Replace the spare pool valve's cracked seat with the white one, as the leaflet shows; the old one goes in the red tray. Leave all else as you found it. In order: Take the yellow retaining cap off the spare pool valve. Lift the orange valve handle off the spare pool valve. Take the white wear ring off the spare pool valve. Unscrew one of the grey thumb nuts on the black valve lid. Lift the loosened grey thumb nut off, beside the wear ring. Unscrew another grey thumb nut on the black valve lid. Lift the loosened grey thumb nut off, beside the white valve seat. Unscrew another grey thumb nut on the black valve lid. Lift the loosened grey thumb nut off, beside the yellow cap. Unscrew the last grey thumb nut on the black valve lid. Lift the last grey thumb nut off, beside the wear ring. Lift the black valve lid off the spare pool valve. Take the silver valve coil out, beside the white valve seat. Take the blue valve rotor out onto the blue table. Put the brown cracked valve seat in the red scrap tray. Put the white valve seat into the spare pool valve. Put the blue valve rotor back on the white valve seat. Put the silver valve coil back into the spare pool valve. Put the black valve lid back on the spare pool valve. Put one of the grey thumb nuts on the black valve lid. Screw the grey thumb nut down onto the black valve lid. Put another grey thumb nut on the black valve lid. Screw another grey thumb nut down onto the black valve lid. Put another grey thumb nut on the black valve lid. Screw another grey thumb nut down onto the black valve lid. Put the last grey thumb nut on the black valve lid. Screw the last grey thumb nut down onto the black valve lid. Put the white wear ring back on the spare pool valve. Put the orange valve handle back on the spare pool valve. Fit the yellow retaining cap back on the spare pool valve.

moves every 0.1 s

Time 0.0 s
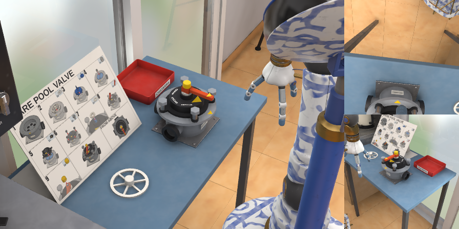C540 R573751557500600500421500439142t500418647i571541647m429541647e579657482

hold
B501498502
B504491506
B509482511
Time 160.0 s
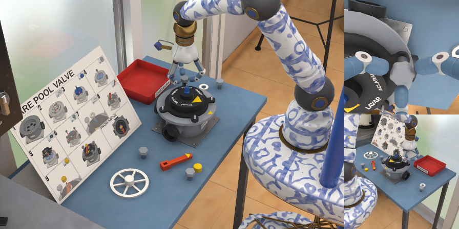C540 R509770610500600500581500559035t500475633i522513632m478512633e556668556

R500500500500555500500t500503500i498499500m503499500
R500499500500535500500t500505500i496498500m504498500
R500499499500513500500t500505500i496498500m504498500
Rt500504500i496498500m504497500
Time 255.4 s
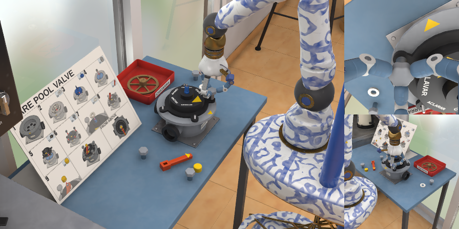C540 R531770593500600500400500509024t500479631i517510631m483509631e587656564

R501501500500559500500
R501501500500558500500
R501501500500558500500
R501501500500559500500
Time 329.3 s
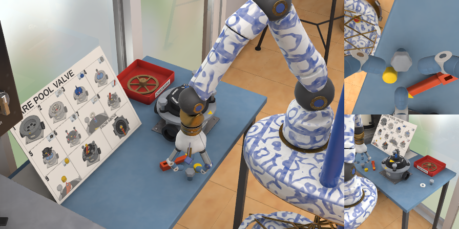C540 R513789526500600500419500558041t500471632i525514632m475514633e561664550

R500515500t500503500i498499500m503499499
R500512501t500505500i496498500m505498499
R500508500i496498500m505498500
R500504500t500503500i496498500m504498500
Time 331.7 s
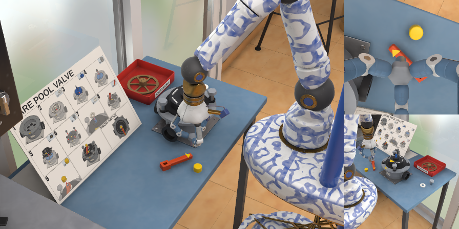C540 R515775545500600500440500420024t500479631i517510632m484509632e574659564

R502487521500446500500
R503487521500446500500
R503487522500445499500
R503487522500446499500
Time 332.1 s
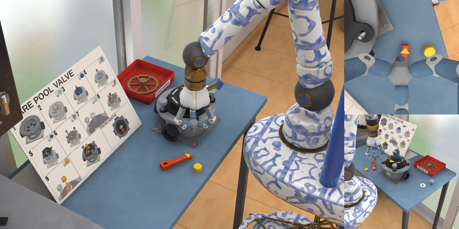C540 R516769555500600500518500402024t500479631i517510632m484509632e580658567

R502487522500447500500
R503488522500450500500
R503489522500458500500
R502490522500468500500
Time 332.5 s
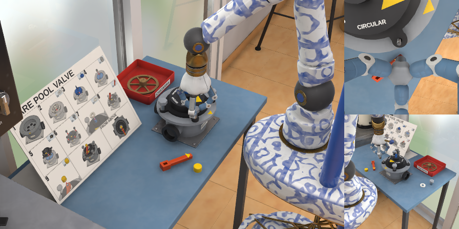C540 R517764564500600500579500438024t500479631i517510632m484509632e585657568

R502496515500481500500
R501503508500492500500
R500507503501497500500t500505498i494495496m507495496
R500509500t500504498i495496497m506496497e496503510
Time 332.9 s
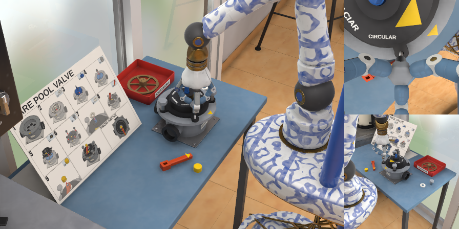C540 R517764569500600500589500454024t500478632i517509632m484509632e585657570

Re497502508
hold
R500500500
hold
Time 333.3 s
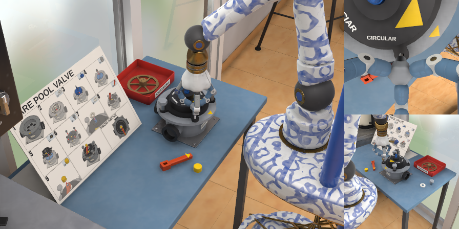C540 R517766569500600500589500454024t500478632i517509632m483509632e584657572

hold
R500500500
R500501500
R500503500
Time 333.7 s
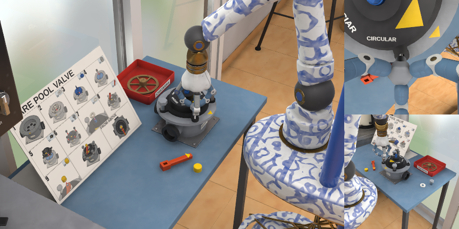C540 R517766569500600500589500454024t500478632i517509632m483509632e584658573

R500504500
R500504500
R500504500
R500504500
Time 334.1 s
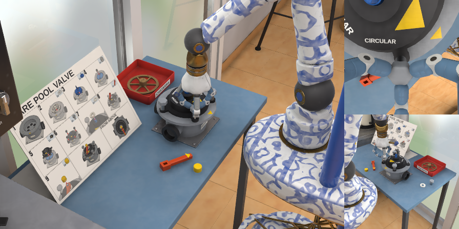C540 R517768569500600500589500454024t500478632i517509632m483509632e583658574

R500504500
R500504500
R500503501
R500500500t500505498i494494496m507494496
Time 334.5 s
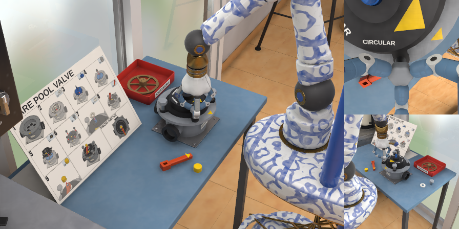C540 R517769569500600500589500454024t500478631i517509631m483510632e582658575

Rt500506497i493494496m508494495
hold
Rm507494495
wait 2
R499501501500524500500i492494495m508494495
R499501501500548500500t500507497
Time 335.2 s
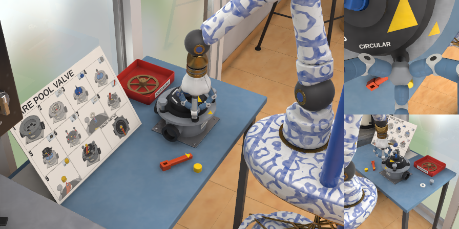C540 R517769569500600500575500433024t500479631i517509632m484510632e582658574

R500501501500557500500
R500501501500558500500
R500501501500558500500
R500501501500557500500
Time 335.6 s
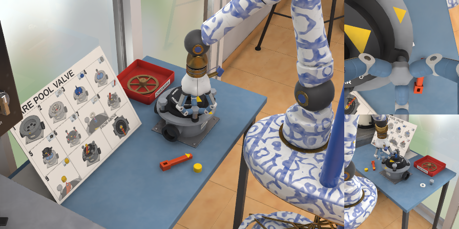C540 R517769569500600500498500400024t500479631i517509632m484510632e582657569

R501501501500558500500
R501501501500558500500
R501501501500558500500m508492495
R501501501500558500500
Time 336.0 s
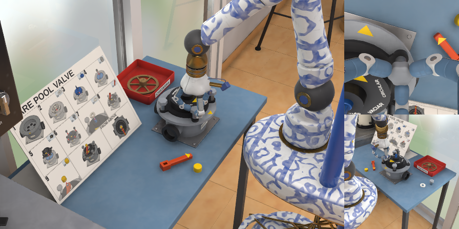C540 R516769569500600500423500437024t500479631i517509632m484510632e581657567

R502501501500559500500
R502501501500559500500
R502501500500558500500
R502501500500558500500
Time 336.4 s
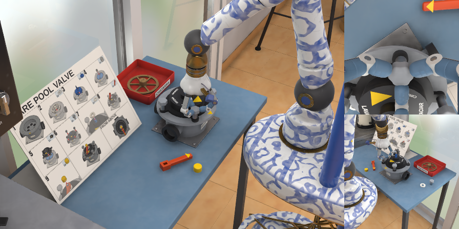C540 R516769569500600500402500519024t500479631i517509632m484510632e581657565

R502501500500558500500
R502501499500558500500
R501500499500558500500
R501500499500558500500
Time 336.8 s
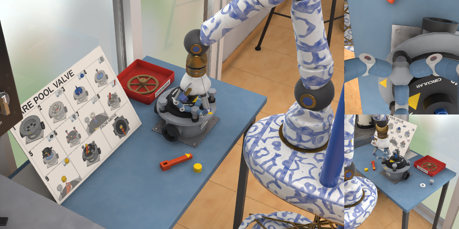C540 R517769569500600500451500587024t500479632i517509632m484510632e581657563

R501501499500558500500
R501501499500558500500
R501500499500557500500
R500500499501558500500
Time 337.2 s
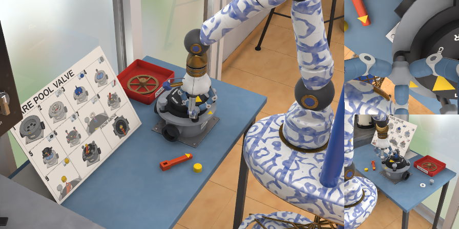C540 R517770569500600500535500594024t500479632i517509632m484509632e581657562

R500500499501558500500
R500500499500558501500
R500500499500557501500
R499500499501554500500
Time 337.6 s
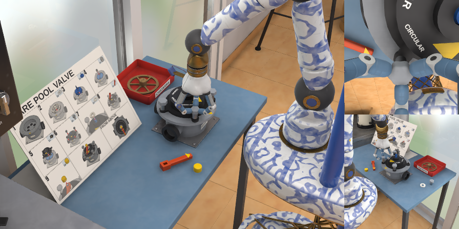C540 R517770569500600500594500534024t500479632i517509632m484509632e581657560

R499499499500533500500
R499497500500511500500
hold
Rt500507496i491495494m508492493
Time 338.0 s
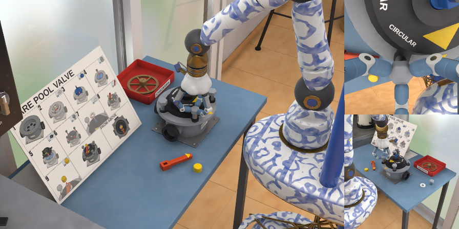C540 R517769569500600500599500515024t500479632i517509632m484509632e581657560

R499498500500500500500
hold
Rt500505497i493496496m506494495
R499499500500499500500t500502499i498498499m502498499
R499501499500498500500t500499500i501500500m499500500
